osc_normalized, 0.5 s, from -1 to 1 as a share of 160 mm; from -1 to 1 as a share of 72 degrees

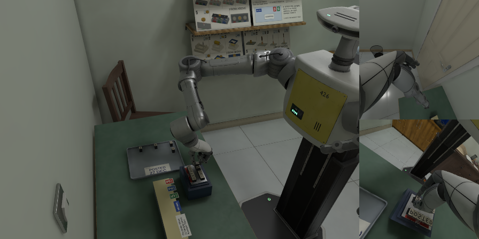R 510 -147 109, 15 -2 -99, -98 15 -15, 4, tips 16 36 134, 17 64 135, 7 48 68, -12 47 60. L 502 379 583, 68 -32 -66, -19 -94 27, 104, tips 9 10 133, 25 -112 135, 6 -113 135, -11 -113 131. Base. Camera 888 542 939, -31 -73 -61, -92 39 0

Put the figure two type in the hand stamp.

[-0.009, 0.004, -0.017, 0.001, 0.023, 0.000, 0.99, 0.000, 0.000, 0.000, 0.000, 0.000, 0.000, 0.000, 0.000, 0.000, 0.000, 0.000, 0.000, 0.000, 0.000, 0.000, 0.000, 0.000, 0.000, -1.00, 0.000, 0.000, 0.000, 0.000, 0.000, 0.000, 0.000, 0.000, 0.000, 0.000, 0.000, 0.000, 0.000, 0.000, 0.000]
